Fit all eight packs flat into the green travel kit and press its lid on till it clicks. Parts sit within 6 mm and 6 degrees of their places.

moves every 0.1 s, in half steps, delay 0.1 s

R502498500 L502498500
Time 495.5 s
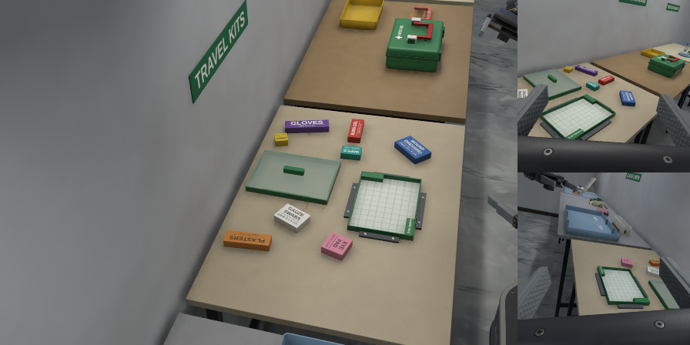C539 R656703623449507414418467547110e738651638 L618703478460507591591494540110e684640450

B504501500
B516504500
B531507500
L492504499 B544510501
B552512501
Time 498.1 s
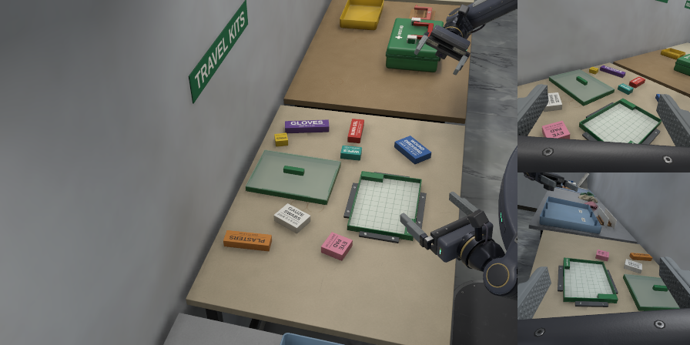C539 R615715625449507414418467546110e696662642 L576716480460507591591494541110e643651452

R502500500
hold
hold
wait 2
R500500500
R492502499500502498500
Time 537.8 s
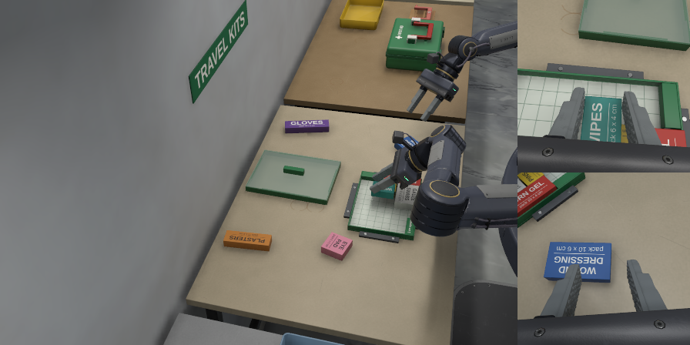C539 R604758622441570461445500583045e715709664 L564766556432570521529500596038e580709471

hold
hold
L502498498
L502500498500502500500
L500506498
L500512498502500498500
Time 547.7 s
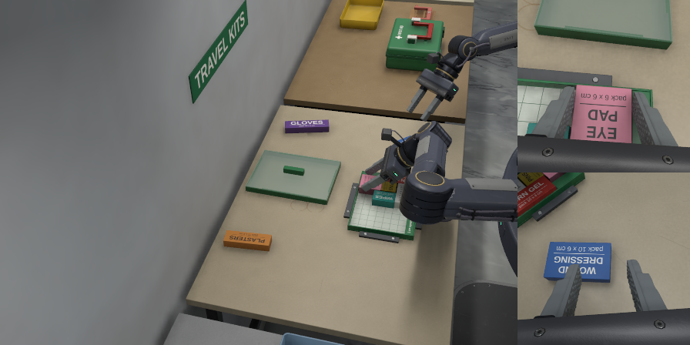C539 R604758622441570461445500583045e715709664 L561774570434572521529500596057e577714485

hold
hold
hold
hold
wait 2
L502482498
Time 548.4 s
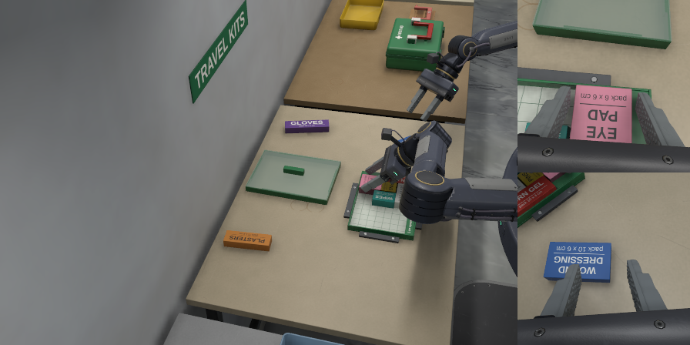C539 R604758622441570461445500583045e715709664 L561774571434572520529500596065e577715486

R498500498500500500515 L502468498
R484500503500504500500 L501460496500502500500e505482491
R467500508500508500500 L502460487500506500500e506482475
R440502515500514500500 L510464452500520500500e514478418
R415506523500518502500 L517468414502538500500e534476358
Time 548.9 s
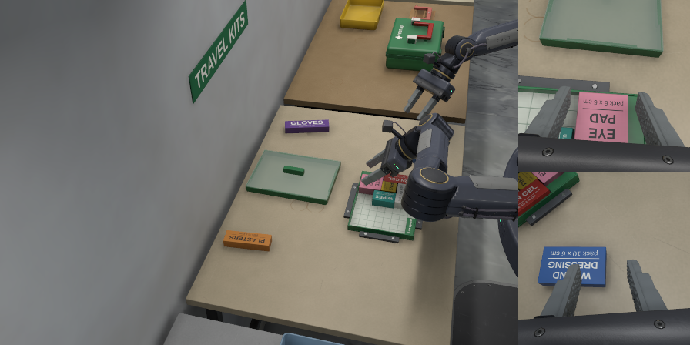C539 R601758623440570462447500585045e711708665 L561766570434572522531500595065e578711483

R397506526500522502500 L523476388502550502500
R393506529500524502500 L528484383500552502500
R394506531500526502500 L530488385500552500500e623472322
R396506531500526502500 L529488389500552500500e646456350
R406504529500522502500 L525488402500548500500e644442395
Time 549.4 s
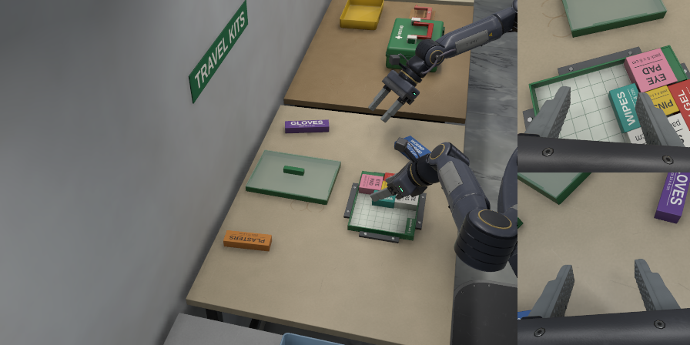C539 R574760631433570474465501594060e687703666 L567761543449572547568500574065e598703438

R419504525500520502500 L518488420502538502500e615468429
R425506524500518502500e431504488 L514490430502532502500e585536432
R415504525502520502500e422512483 L511490437502528500500e564576436
R400506530500524500500e410516475 L513492449502524500500e546576453
R394506531500526502500e405518470 L509496470500516502500
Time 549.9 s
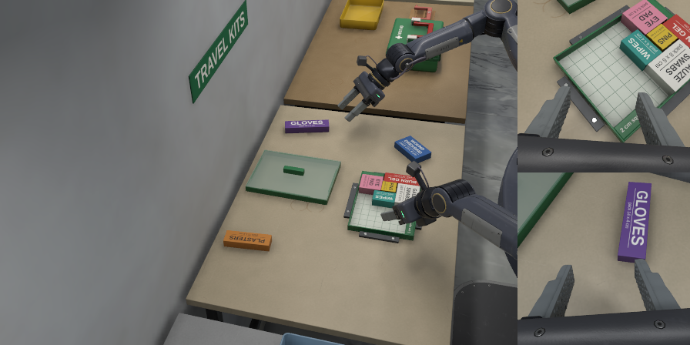C539 R550762638429569487483500599060e666703663 L572758521468571563589500546065e627704416

R398506532500524502500e411522465 L506498489
R419504527500520502500e427520468
R444502518500514502500 L502500500
R472500511500508502500
R491498504
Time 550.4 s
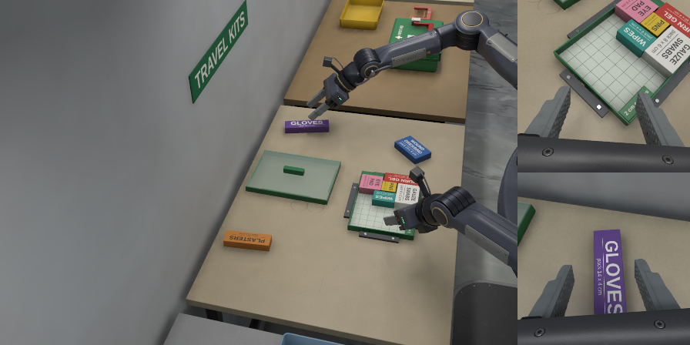C539 R526764644427568501501501600060e645708655 L573757517471571565592500540065e631709412

hold
R502498500 L502498500
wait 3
R504498501 L502498502
hold
hold
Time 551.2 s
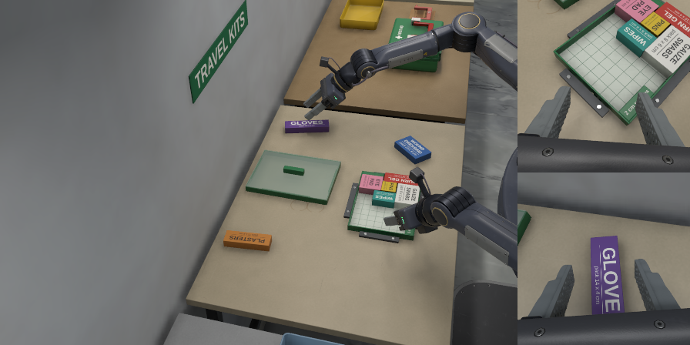C539 R525764645427568502503500600060e644709655 L573757517471571565592500540065e631709412

L502500500
hold
R500500500
R496508499
R489518498
R483534497502502498500
R481542497
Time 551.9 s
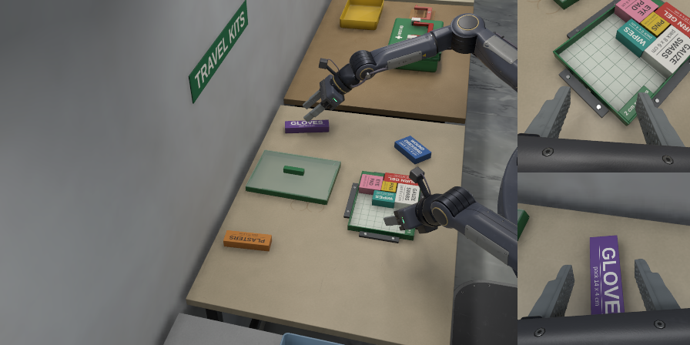C539 R524766645427568502503500600060e643710654 L573758517471571565592500540065e630709412

R489536498
R498524500500500502475
R502514500
R502506500
R502500500
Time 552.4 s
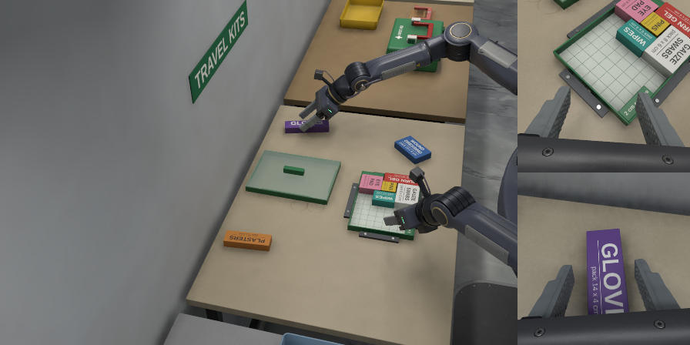C539 R521774645427568503504500600060e639715653 L573758517471571565592500540065e630709412

hold
hold
hold
hold
hold
R502480500
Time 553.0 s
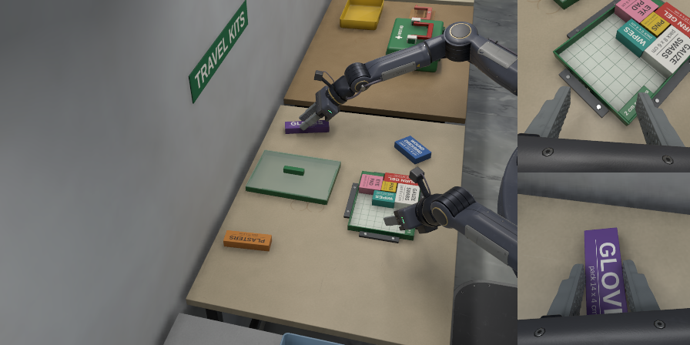C539 R521775644427568503503500600038e639715653 L573758517471571565592500540065e630709412

R503460495500498500500
R512450465500488500500
R523452433500476500500
R532468405500466500500
R537486388500458500500
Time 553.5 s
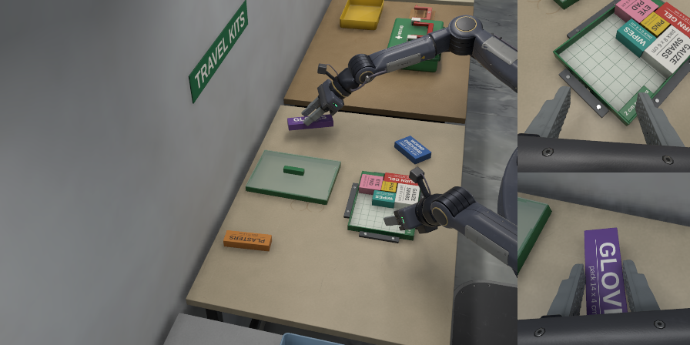C539 R524765635427568494492499600038e641710653 L573758517472571565592500540065e631709412

R539498379500456500500
R539500379500456500500
R541500375500454500500
R541498377498454500500
R541498377498454500500
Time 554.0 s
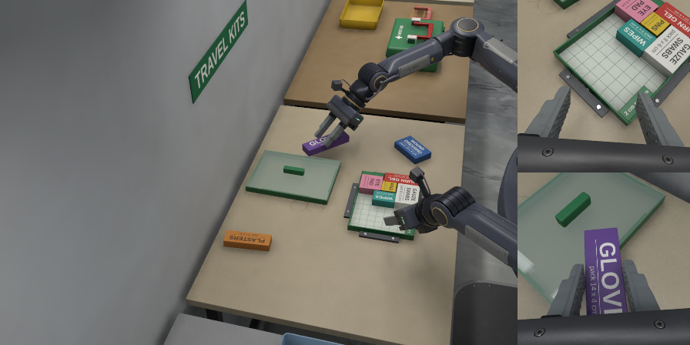C539 R534764603436569466453499588038e643713655 L573758517472571565592500540065e630709412

R541498379500456500500
R540500381500456500500
R540500381500456500500
R541502379500456498500
R542502381500456500500e452534460
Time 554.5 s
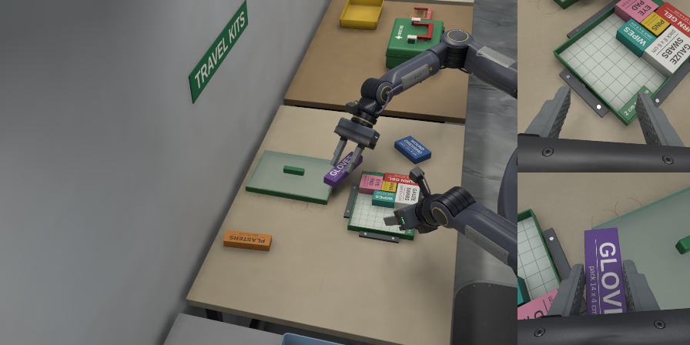C539 R544764570455569443421499561038e635720650 L573758517471571565592500540065e630709412

R539504389498458500500e454534457
R536504396498462500500e455532455
R527502424500472500500
R521502447500480500500
R510500478
